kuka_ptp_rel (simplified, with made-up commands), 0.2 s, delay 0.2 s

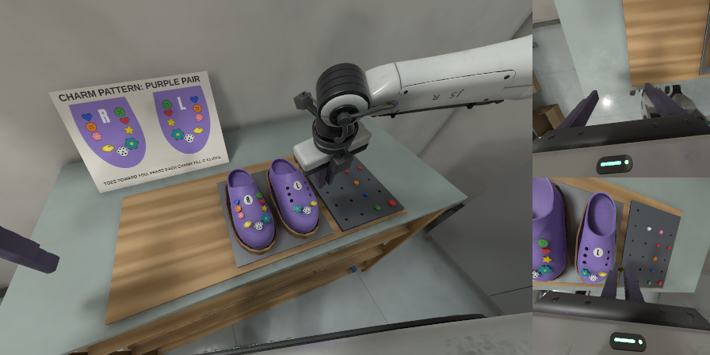R joints 110 38 -110 118 -94 85 64, 440 -189 960, 22 -20 -96, 22 -94 25, 14. L joints 107 94 -85 135 -75 106 -124, 271 368 1022, 0 0 -100, 22 -98 0, 110. Torso joints 368. Base. Head -7 49. Camera 147 -10 1334, 65 -8 -76, -12 -99 0

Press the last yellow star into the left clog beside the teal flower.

R: PTP_REL {A1 -0.53, A2 -8.11, A3 1.04, A4 -1.26, A5 0.31, A6 2.04, A7 6.68}
R: GRIP(12.2)
L: PTP_REL {A1 -0.04, A2 -0.04, A3 -0.04, A4 -0.04, A5 -0.05, A6 -0.04, A7 -0.01}
